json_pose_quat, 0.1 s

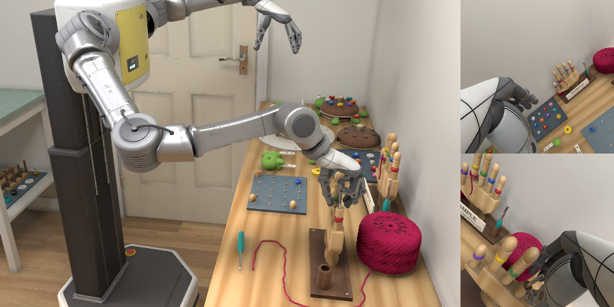R 775 -370 190, 3 0 -100, 97 24 3, 21, tips 16 32 134, 26 70 135, 7 69 135, -11 45 65. L 556 85 439, 0 0 -100, -100 0 0, 104, tips 9 10 133, 25 -112 135, 6 -113 135, -11 -113 131. Base. Camera 720 -1289 731, -20 88 -43, 98 22 0
{"right": {"position": [0.775, -0.370, 0.190], "rotation": [0.009, 0.615, 0.788, 0.009], "gripper": 0.021, "thumb": [0.016, 0.032, 0.134], "index": [0.026, 0.070, 0.135], "middle": [0.007, 0.069, 0.135], "ring": [-0.011, 0.045, 0.065]}, "left": {"position": [0.556, 0.085, 0.439], "rotation": [0.000, 0.707, -0.707, -0.002], "gripper": 0.104, "thumb": [0.009, 0.010, 0.133], "index": [0.025, -0.112, 0.135], "middle": [0.006, -0.113, 0.135], "ring": [-0.011, -0.113, 0.131]}, "base": [0.000, 0.000, 0.000]}

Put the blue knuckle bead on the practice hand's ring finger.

{"right": {"position": [0.770, -0.370, 0.242], "thumb": [0.015, 0.031, 0.134], "index": [0.025, 0.069, 0.135], "middle": [0.007, 0.068, 0.136], "ring": [-0.010, 0.044, 0.070]}, "left": {"position": [0.556, 0.085, 0.440]}}
